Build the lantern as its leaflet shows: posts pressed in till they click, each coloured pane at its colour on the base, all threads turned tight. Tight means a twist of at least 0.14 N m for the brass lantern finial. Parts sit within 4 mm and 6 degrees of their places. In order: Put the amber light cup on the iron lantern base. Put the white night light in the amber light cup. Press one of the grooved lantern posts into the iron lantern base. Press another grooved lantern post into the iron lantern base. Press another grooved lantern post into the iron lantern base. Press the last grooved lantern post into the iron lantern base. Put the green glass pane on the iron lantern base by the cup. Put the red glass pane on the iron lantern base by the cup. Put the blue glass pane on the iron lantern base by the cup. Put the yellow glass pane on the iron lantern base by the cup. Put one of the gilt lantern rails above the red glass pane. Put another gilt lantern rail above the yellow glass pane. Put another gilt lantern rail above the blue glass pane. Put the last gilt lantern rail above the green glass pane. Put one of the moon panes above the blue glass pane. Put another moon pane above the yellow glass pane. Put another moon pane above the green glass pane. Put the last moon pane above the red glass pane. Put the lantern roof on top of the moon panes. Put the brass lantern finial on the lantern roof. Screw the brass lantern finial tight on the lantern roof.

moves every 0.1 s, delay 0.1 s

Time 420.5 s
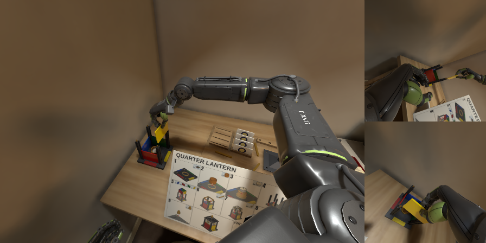C542 R479611362499600500405499531000t516539624i523554625m507552626r490543556l478542551e574553332 L452636274563491577573474437026t515473624i521433625m504433626r488432622l473430609e461614153

hold
R499499499500498500500
R499499499500495501500
R499499499500494502500
R500500499500494502500
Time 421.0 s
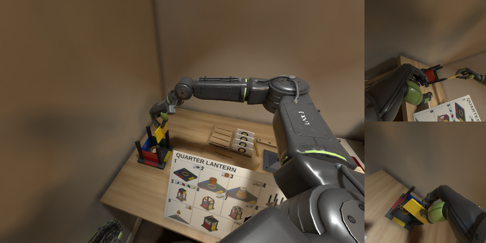C542 R479611362498600500403498526000t516539624i523554625m507552626r490543556l478542551e574554332 L452636274563491577573474437026t515473624i521433625m504433626r488432622l473430609e461614153

R500500500500495502500
R499501500500495501500
R499505499
R499507498t500514495m499492496e500502500
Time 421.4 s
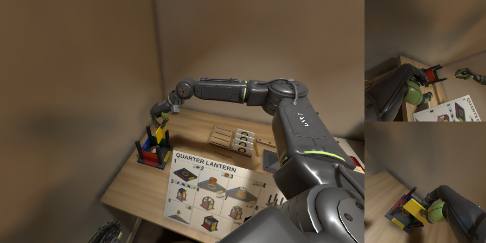C542 R479612362496600500402496519000t516539624i523554625m507552626r490543556l478542551e575556332 L452636274563491577573474437026t515473624i521433625m504433626r488432622l473430609e460614153

R500504499e500500500
Re500499500
hold
hold
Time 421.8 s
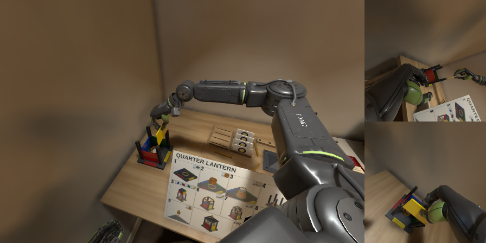C542 R479614362496600500402496518000t516539624i523554625m507552626r490543556l478542551e574557332 L452636274563491577573474437026t515473624i521433625m504433626r488432622l473430609e461614153

hold
R499500499501500501500
R499500500501501502500
hold
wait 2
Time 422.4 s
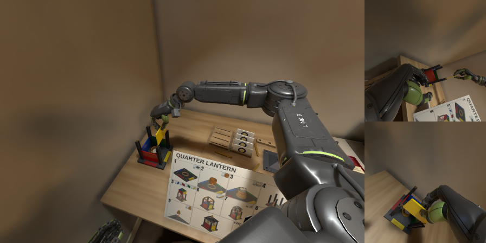C542 R479615363494600501402494519000t516539624i523554625m507552626r490543556l478542551e575557332 L452636274563491577573474437026t515473624i521433625m504433626r488432622l473430609e461614153

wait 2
R499499498
hold
R499502498
R500504499
R500505499
